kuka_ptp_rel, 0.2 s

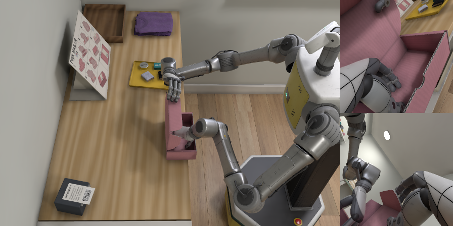R joints 38 34 -30 71 -33 69 68, 640 -84 969, 18 89 -41, -29 45 84, 41, tips 14 24 134, 26 82 136, 6 79 135, -12 80 132. L joints 44 35 -60 116 29 -76 51, 590 37 799, -1 1 -100, -88 48 1, 30, tips 15 -28 134, 25 -74 135, 7 -75 136, -12 -74 131. Torso joints 659. Base. Camera 727 1115 2292, -4 -65 -76, -100 3 3

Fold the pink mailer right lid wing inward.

R: PTP_REL {A1 -0.38, A2 -0.43, A3 -1.04, A4 -1.79, A5 0.23, A6 0.76, A7 -0.02}
R: GRIP(41.1)
R: SET_index({index_x 0.0, index_y -2.3, index_z -0.4})
L: GRIP(32.8)
